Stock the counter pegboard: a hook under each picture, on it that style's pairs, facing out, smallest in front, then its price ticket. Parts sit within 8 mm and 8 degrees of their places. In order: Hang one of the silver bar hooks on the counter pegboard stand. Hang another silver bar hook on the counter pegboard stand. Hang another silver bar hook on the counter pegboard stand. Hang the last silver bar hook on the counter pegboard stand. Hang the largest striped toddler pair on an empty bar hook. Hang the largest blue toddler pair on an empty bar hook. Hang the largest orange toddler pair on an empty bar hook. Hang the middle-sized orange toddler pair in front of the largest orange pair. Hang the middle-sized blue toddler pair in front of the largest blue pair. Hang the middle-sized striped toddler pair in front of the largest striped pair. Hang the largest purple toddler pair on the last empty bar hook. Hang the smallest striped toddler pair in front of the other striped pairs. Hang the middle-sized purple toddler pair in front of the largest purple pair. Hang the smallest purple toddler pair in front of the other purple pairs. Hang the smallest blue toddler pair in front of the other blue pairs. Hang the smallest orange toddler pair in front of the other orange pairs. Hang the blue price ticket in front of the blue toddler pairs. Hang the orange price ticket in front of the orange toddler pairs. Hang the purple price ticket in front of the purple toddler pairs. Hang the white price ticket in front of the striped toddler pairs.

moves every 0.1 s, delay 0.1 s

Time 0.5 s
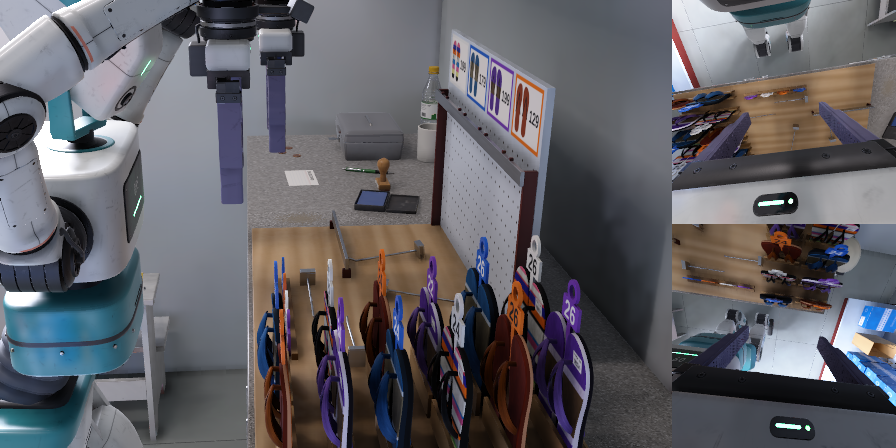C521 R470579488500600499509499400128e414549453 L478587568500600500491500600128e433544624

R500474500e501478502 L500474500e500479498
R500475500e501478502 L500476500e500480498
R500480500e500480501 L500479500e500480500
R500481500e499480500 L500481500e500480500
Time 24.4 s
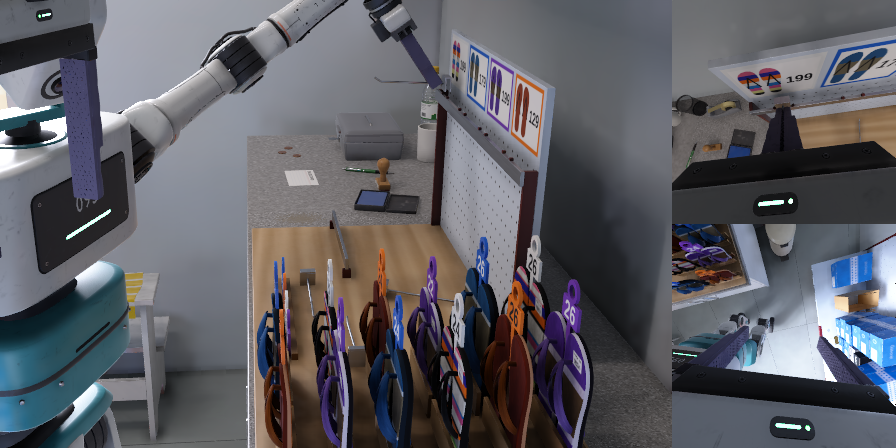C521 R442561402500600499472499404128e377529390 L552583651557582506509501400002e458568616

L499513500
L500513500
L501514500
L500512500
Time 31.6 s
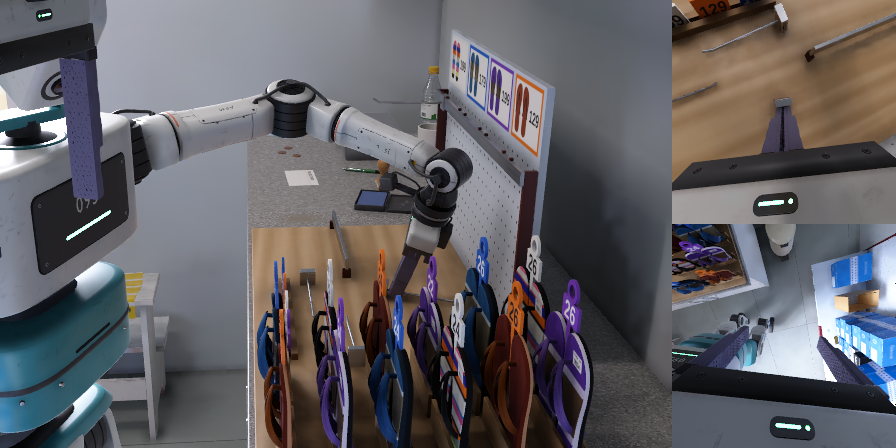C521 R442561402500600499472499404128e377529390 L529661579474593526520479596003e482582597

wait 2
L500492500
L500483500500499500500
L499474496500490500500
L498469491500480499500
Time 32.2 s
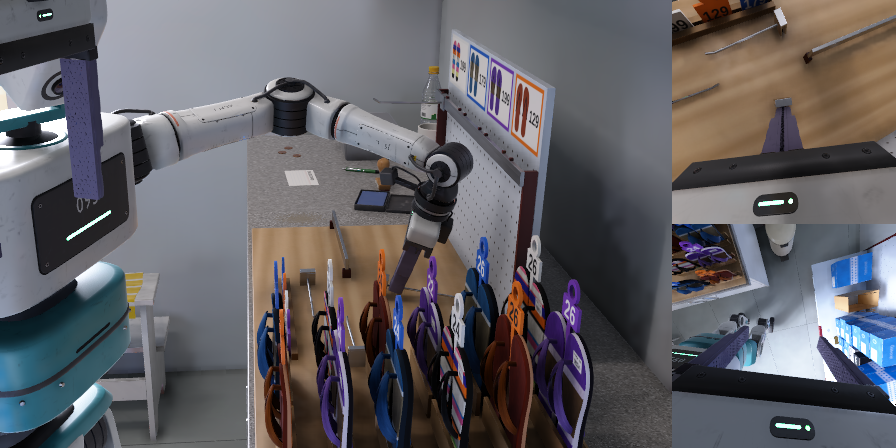C521 R442561402500600499472499404128e377529390 L529658580474593526519479596002e482581597

L497468488501474498500
L496471487502471498500
L496473487502469498500
L497475487502468499500
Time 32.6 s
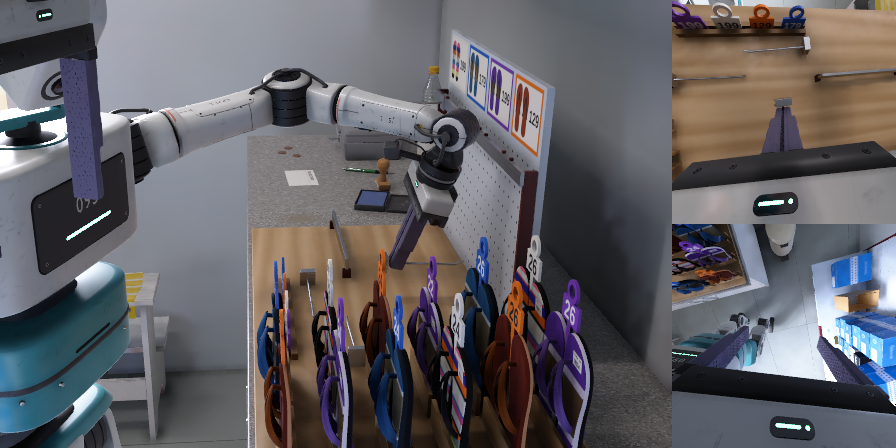C521 R442561402500600499472499404128e377529390 L528644575469594516483478596002e481577596

L498476488502468499500
L498476487502469499500
L500475488502469499500e497489500
L502475488503469499500e498488499
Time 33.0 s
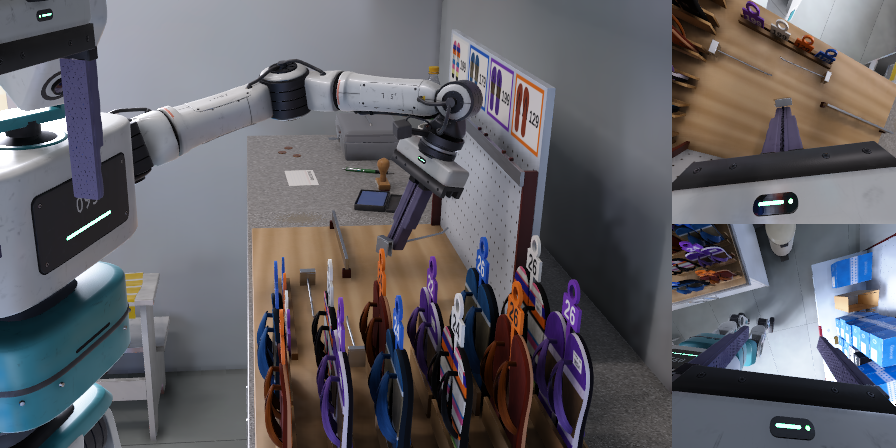C521 R442561402500600499472499404128e377529390 L527633569466594503440476576002e481574596

L504474488503468500500e498490498
L506473488502468500500e499490497
L509472489502469500500
L512471489502469500500
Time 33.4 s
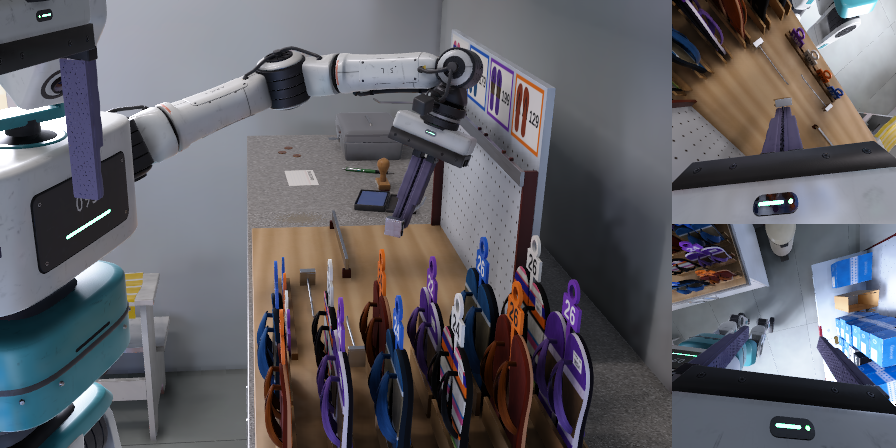C521 R442561402500600499472499404128e377529390 L529622564468594490411474538002e480569596

L514471490502469500500
L516472491502469499500
L516474491502468499500
L517475490501468500500
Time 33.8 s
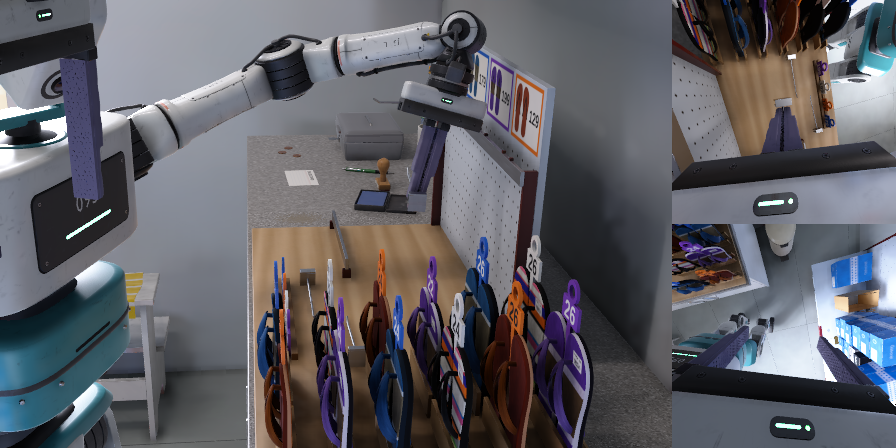C521 R442561402500600499472499404128e377529390 L535607559478595479404474486002e481563591

L517477490501469500500
L518479490501469499500
L518480491501468499500
L517481491500468499500e497487495
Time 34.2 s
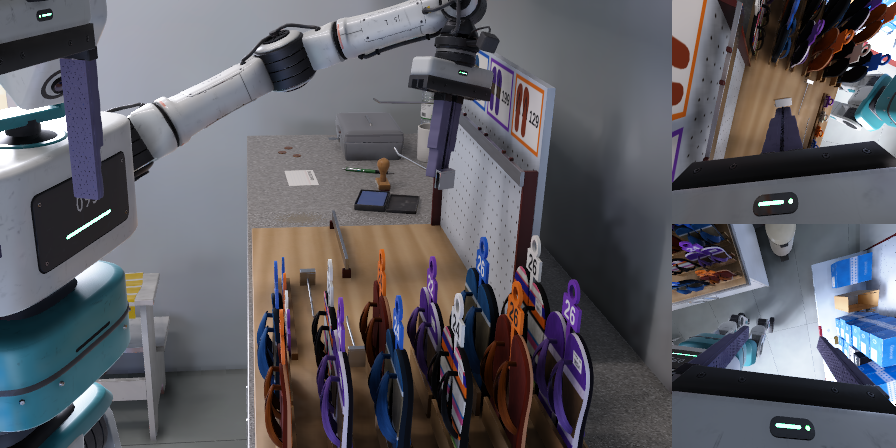C521 R442561402500600499472499404128e377529390 L542598555488595472419475447002e481560588

L517482491500469500500
L518482491501469499500
L518483491501468499500
L518484491501469499500
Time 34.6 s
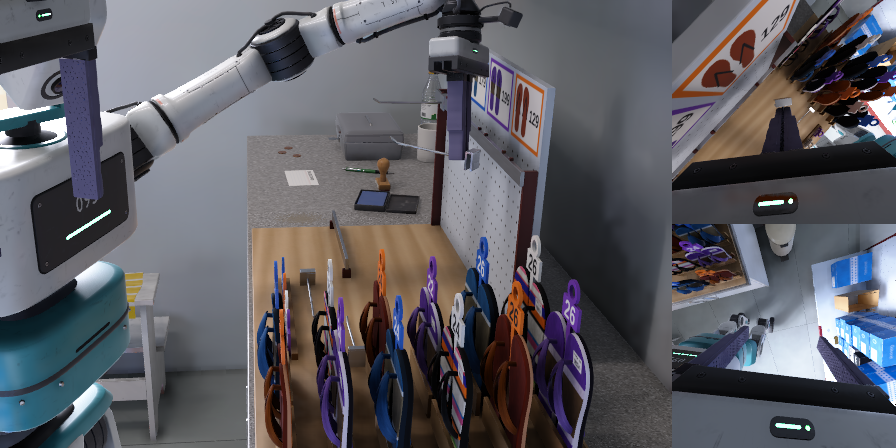C521 R442561402500600499472499404128e377529390 L550590551503596471453476415002e480555584

L519486492501470499500
L518488492500473500500
L515493494500479500500
L512498497501485500500
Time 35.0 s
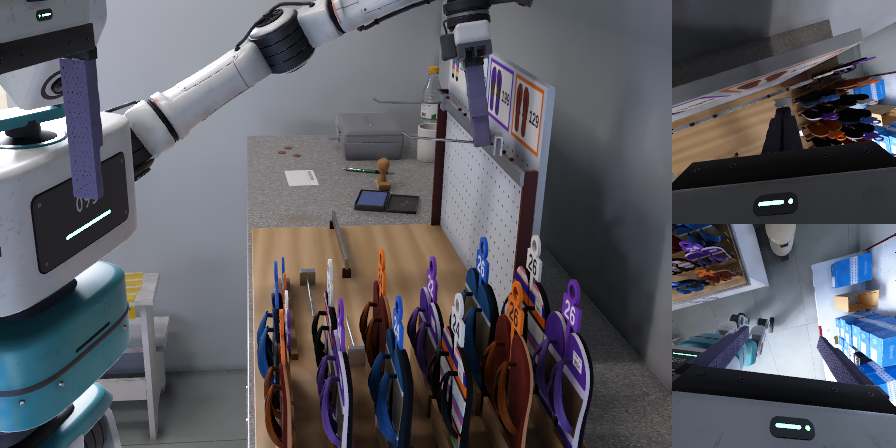C521 R442561402500600499472499404128e377529390 L558584547516596476495477403002e481551578

L507501499501492500500
L503501499
L501500500500500499500
L500500500
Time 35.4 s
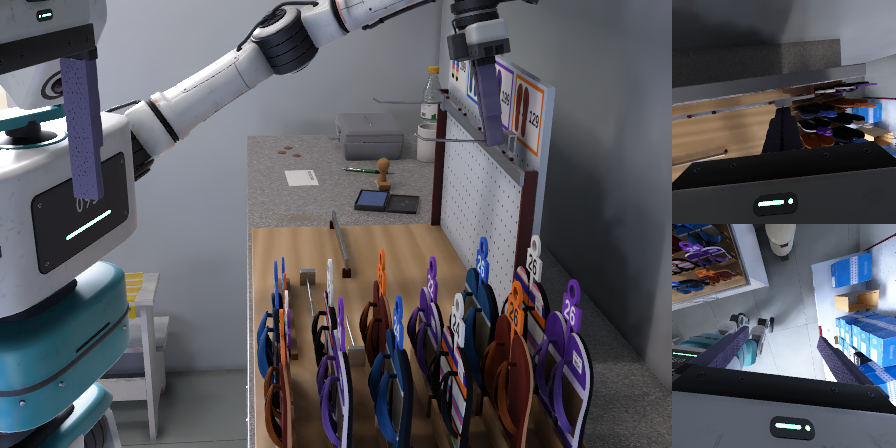C521 R442561402500600499472499404128e377529390 L561583546519596480509478403002e482550574

hold
hold
L500505501
L501511501
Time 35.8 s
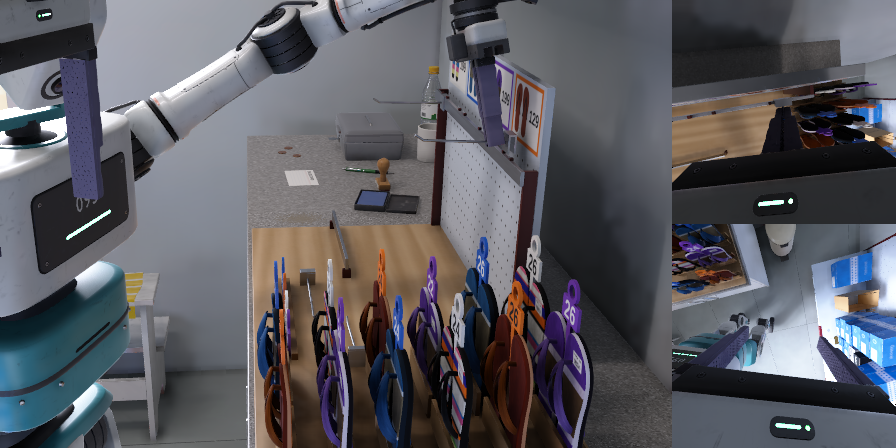C521 R442561402500600499472499404128e377529390 L561583546519596480509478403002e482550575

L501515501
L500515501
L502516501
L501513500
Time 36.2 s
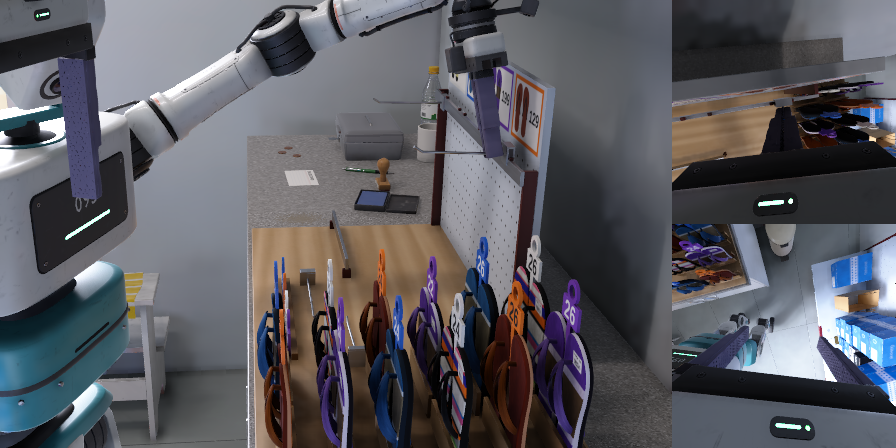C521 R442561402500600499472499404128e377529390 L561589546519596480509478403002e481552579

L501507500
hold
hold
L502501500500500500516
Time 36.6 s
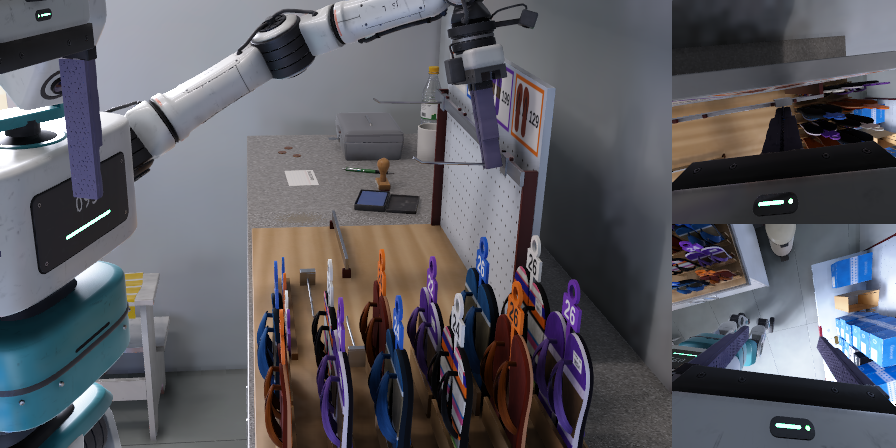C521 R442561402500600499472499404128e377529390 L561592546519596479509478403002e481554581

hold
hold
hold
hold
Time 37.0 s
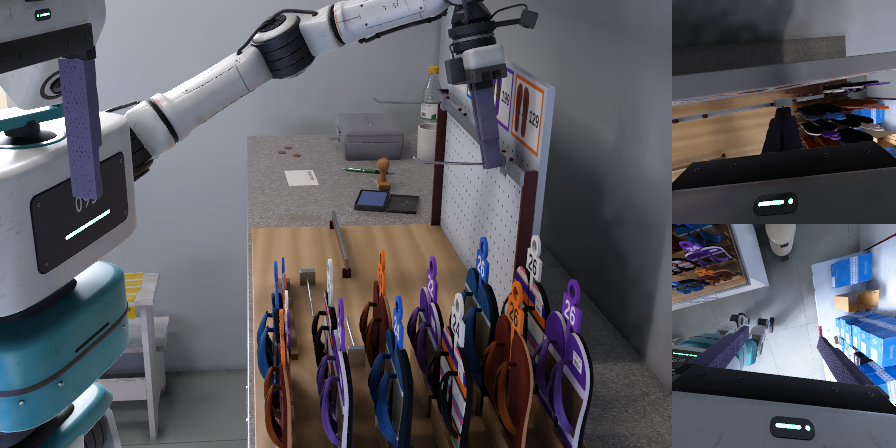C521 R442561402500600499472499404128e377529390 L561592546519596479509477403010e481554581

hold
hold
hold
hold
L498493502
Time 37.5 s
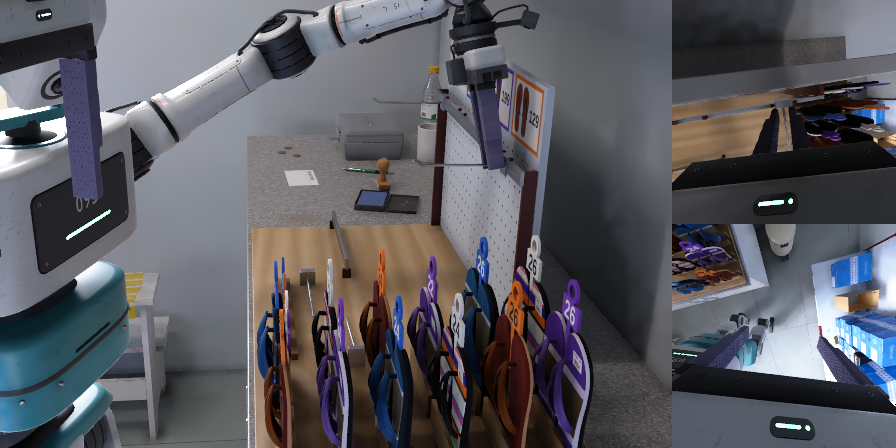C521 R442561402500600499472499404128e377529390 L562592546519596479509477403018e481554581

L496486503
L494485504500502500500
L490488504500505501500
L479495507500513502500
